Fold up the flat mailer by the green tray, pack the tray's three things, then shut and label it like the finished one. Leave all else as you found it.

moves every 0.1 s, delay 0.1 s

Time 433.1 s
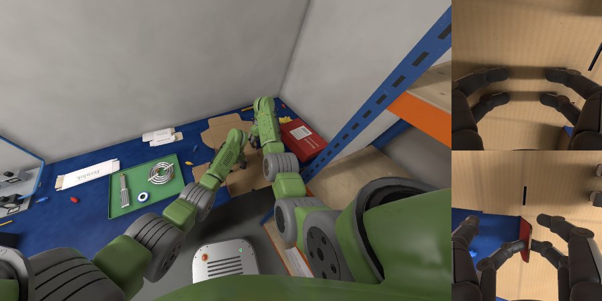C554 R547669385502600497409500458078t519428647i518521647m482507641r482492640e547609310 L515686356501600500409501458043t518529631i518471631m482470631r482526630e479621287 E490554

R508513479500499503500 Lt500499501i500498502r500504502
R508517481502500507500 Lm500500502
R507519483503500511500 Lr500505502
R506520485504499512500 Lt500498501i500499502
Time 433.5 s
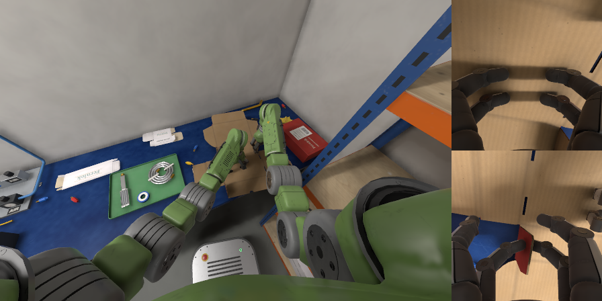C554 R551672378495600501409495458078t519428647i518521647m482507640r482491640e551618299 L515686356501600500409501458043t518530631i518471631m482470631r482526630e479620288 E491554

R505520487505499512500m500488494 Lm500501502
R503520489504499511500 Lr500505503
R502513494503499508500 Lt500498500r500505502
R501508496501499504500t499498499 Lr500505502
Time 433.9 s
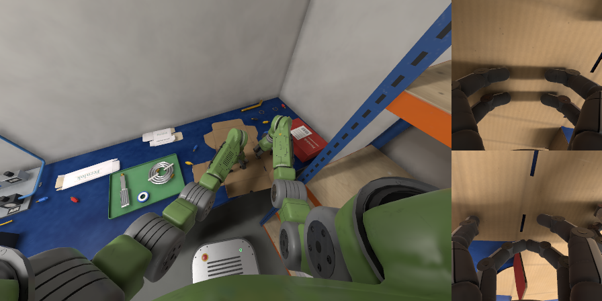C554 R552679374480598507411485456078t519428647i518521647m482504639r482494640e554623293 L515686356501600501409501458041t518529631i518472631m482471631r482527631e478620288 E490554

Rt499493498 Lm500501501r500505502
Rt500490496 Li500499501r500505502
R500508500499500503500t502487495
Rt503487494
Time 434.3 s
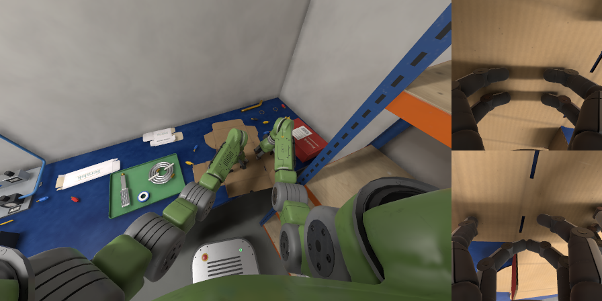C554 R553679373479597509412485456081t517424646i518521647m482504639r482493640e555624292 L515686357501600501409501458040t518527631i518471631m482471631r482527631e479620288 E491554

R500501501500500500500t503488494 L500501501500500500500t500501500i500500501m500502500r500506502
Rt503490494
Rt501501498
Rt499512505 Lr500503502
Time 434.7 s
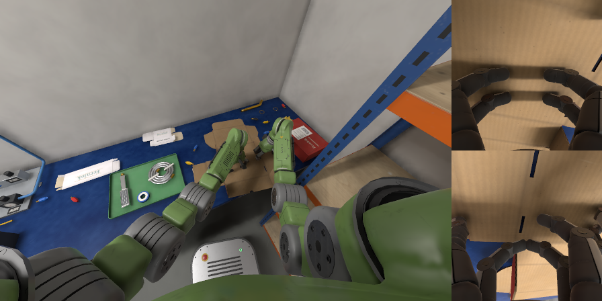C554 R552679373479597510411485456093t521413640i518521647m482504639r482493640e554624290 L515685356501600501409501458040t518528631i518472631m482472631r482531631e479620287 E490554

Rt496521508 Lr500501502
Rt495526509 Li500499500m500500499
R499502498499500502500t495525508 L496505496499500500500r500500501
R499505496498499503500t497516506 L495509494
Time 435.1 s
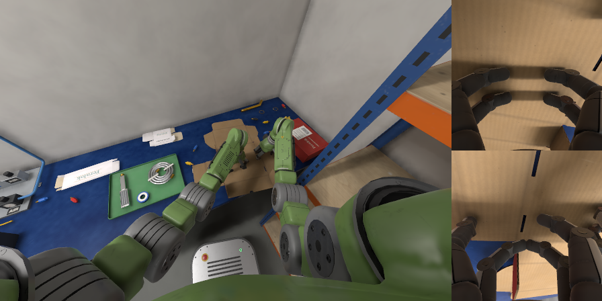C554 R552679373479597510411485456077t517428646i518521647m482504639r482493640e554624290 L515686356501600501409501458040t518528631i518472631m482472631r482531631e479620287 E490554

R498507496498499503500t500505504 L495510494499500501500r500500502
R497508497t504497501 L496510495i500501500r500501502
Rt509486495 Li500502501
Rt512479489
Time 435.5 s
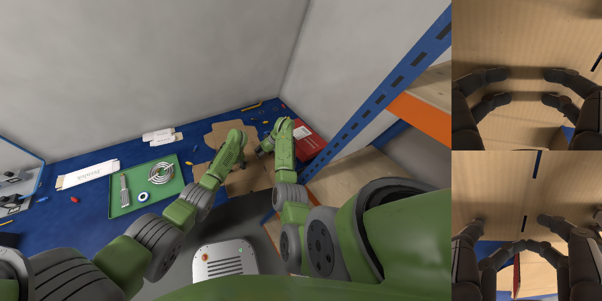C554 R553678373478597510412485455074t515432650i518521647m482504639r482493640e555624291 L515686356500600501409501458041t518527630i518470630m482472630r482528630e479621288 E490554

Rt513483490 Lt500502501i500503501
R501505499499499503500t509489491 L497508496499499501500m500500501r500503503
R500501502499498503500t502495494 L497506496499497501500
R499500504499498502500t493503499 L497506496499496500500t500502502i500503502
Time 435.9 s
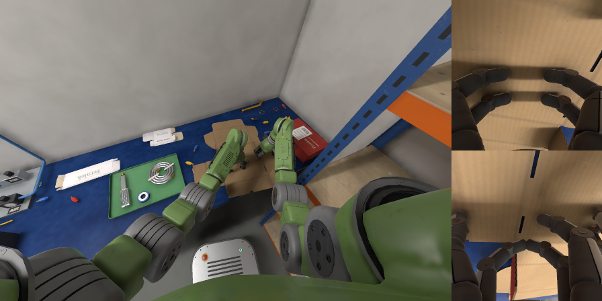C554 R552679373477597509413484454090t527416641i518521647m482504639r482493640e555624291 L515686356500600501409501458040t518527630i518471630m482472630r482527630e479621287 E491554

R498500505499497502500t488511504 L497506497499496500500
R497499505500496501500t488520510 L497506497499497500500m500499501
R497499505500496501500t488513508 L498506498499497500500t500501501r500504503
R497501505500497501500t490514507 L498506499499496500500
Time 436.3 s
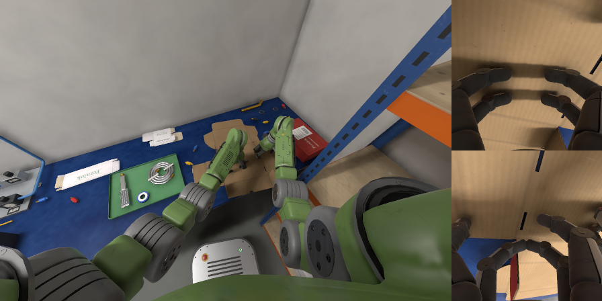C554 R552679375476597507415483451083t517423642i518521647m482504639r482493640e555623294 L514686356500600500412500453039t518528631i518474631m482472631r482527630e478621287 E490554

R496502506500497501500t495514507 L498506499500496500500i500499501
R496502506499496501500t504511506 L499506499500496500500i500498501
R495502506499495502500t513505504 L500506500499496500500
R495503506499495502500t513499500 L500506501499497500500t500499501i500497501
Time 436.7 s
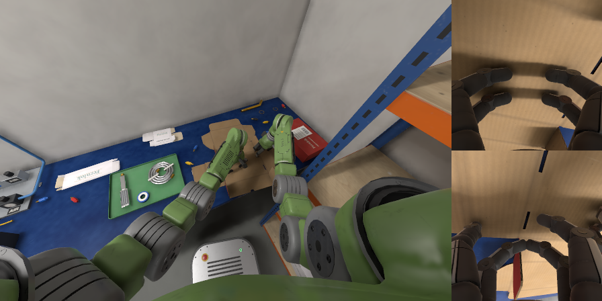C554 R551678378476597506417483446076t513429649i518521647m482504639r482493640e555620299 L515686357500600500415500448039t518530631i518475631m482472631r482529631e479619289 E490554

R496504507499496502500t513494495 L500506501500497500500i500496501
R498505507499496502500t510497495 L500506503500496499500t500498500r500501502
R499505508500496502500t503496495 L500507504500496499500i500496501
R500504506t495496494 L500507502m500499500r500501502
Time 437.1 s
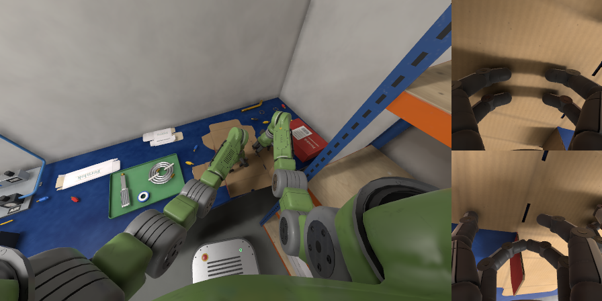C554 R550678381476597505420483442079t526427646i518521647m482505640r482494639e556619302 L515686358500600500417500444040t518529631i518473631m482472631r482529631e480618290 E491554

Rt488492494 L499506499499499500500
R500500501499500501500t488490495 L498503498i500497501
R499494500t488498501 L498497497
R499489499t495507506 L498492497r500501503
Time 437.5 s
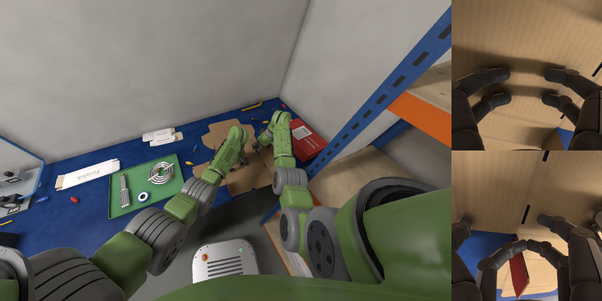C554 R550679382475597504422482440086t517420640i518521647m482505640r482494639e555618303 L515686359500600500418500442040t518528631i518472631m482472631r482529631e480617290 E490554

R499488498t502508506 L499488498i500500499m500501500r500500501
R499491498t506506504 L499489499i500502499r500498498
Rt506503502 L499495498
hold
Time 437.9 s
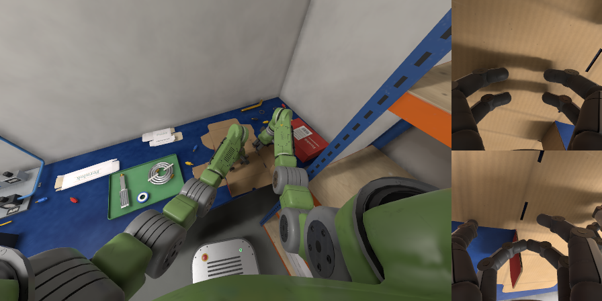C554 R550675382474597504422482440079t516426646i518521647m482505640r482494640e555617302 L515682358500600500418500442041t518528631i518471631m482472631r482528632e480618289 E490554

hold
R499497499498504496500t501504500i500507500m500495495r500505495 L500499499500502500500t500502500i500499500m500499500r500501500
R498496497497508492500t500517500i500516491m500522492r500478492 L500497498500504500500t500506502i500494504m500493504r500507504
R497495497496509491500t500521500i500510484m500524491r500477491 L500496497500504500500t500509507i500488511m500488511r500512511
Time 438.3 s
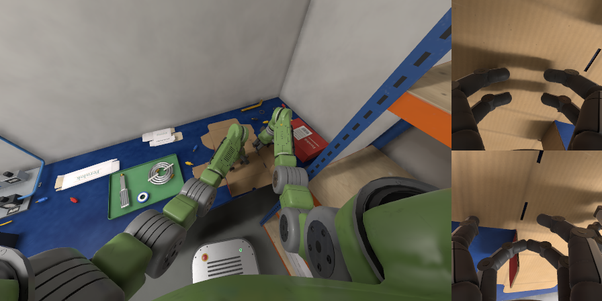C554 R550674381478598503419484444078t518430647i518524647m482505639r482493639e554616302 L515682358500600500417500444041t518529631i518471631m482472631r482528631e480617289 E490554

R498496497496510491500t500521499i500505485 L500497497500504500500t500514515i500485515m500485515r500515515
R498495497496510491500t500518494i500497491 L501497498500504500500t500519513i500483511m500483511r500517511
R498496497496510491500t500515490i500499497m500504499r500497499 L501497498500504500500i500487506m500487506r500513506
R497496498496509491500t500508493i500498499 L501497498500504500500
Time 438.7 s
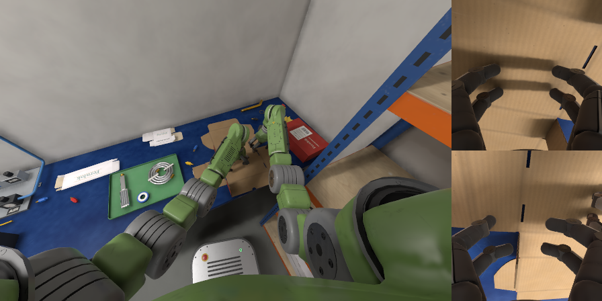C554 R550673381492600500410492458056t518457644i518530631m482528631r482472631e551615304 L516680357500600499414500449079t518547646i518452646m482453646r482547646e480617289 E491554

R498496498496509491500t500499500 L501498497500504500500
R497496502497505495500t500501498m500499500 L501497497501504500500t500502499
R497497507t500508492i500499500 L500497498501504500500m500499500
R497497510500500499500t500510490 L501497498500504500500
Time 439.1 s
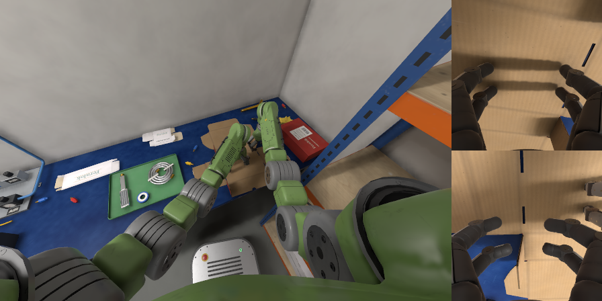C554 R549672381501600495406499467052t518461640i518529630m482529630r482472630e548613306 L517680357500600500411500454089t518552647i518447647m482448647r482552647e480618288 E490554

R497497509t500507493 L501497498500504500500
R497497509t500499499 L501496498500504500500
R498497509t500503498i500494498m500494498r500506498 L501496498500504500500
R497497509t500502500i500500501m500500501r500500501 L500497498500505500500
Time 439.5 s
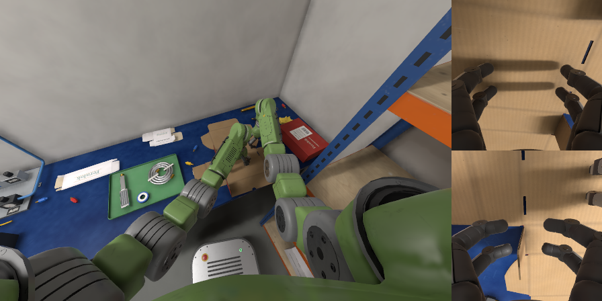C554 R548671385502600495406500467042t518470631i518528630m482528630r482472630e548609311 L517679356500600500409500459090t518553646i518447647m482447647r482552647e481617288 E490554

R497498509i500501501m500501501r500499501 L500497498500504500500
R497497509i500503501m500503501 L500497498500504499500
R498497508r500499500 L501497498500504499500
R498498505 L500498498500502500500
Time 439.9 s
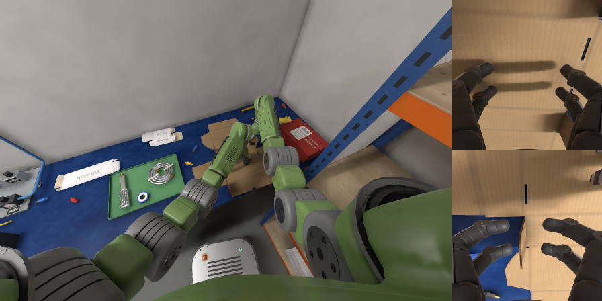C554 R547670390502600495406500467040t518472631i518527631m482527631r482472631e547606316 L518678356500600500406500466090t518553646i518447647m482447647r482552647e481617288 E490554

hold
hold
R500498498
Rt500488508i500493503m500493503r500507503
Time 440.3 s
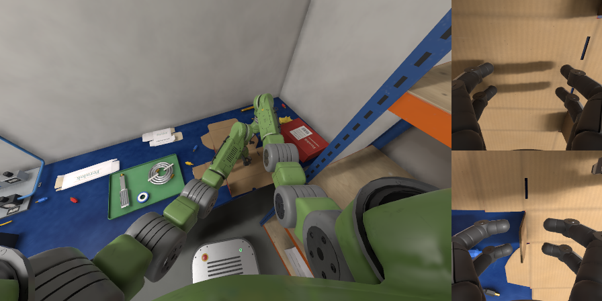C554 R547670392502600495406500467040t518472631i518528631m482528631r482472631e547604317 L518677356500600500405500467090t518553646i518447647m482447647r482552647e481617288 E490554

Rt500486510
Rt500485509i500493503m500493503r500507503
Rt500484507i500493503m500493503r500507503
Rt500483505i500493503m500493503r500507503
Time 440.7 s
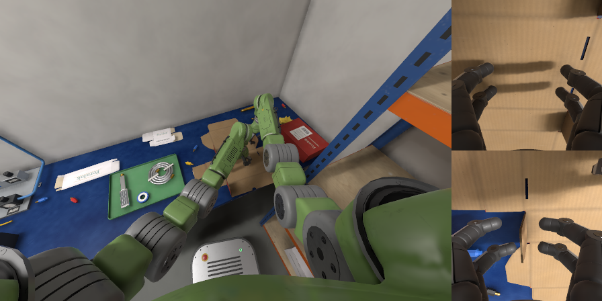C554 R547670392502600495406500467048t518459640i518522634m482522634r482478634e547604317 L518677356500600500405500467090t518553646i518447647m482447647r482552647e481617288 E490554

Rt500484504i500492503m500492503r500508503
Rt500489502i500492502m500492502r500508502
Rt500493501i500496503m500492502r500508502
Rt500496501i500500504m500491501r500509501
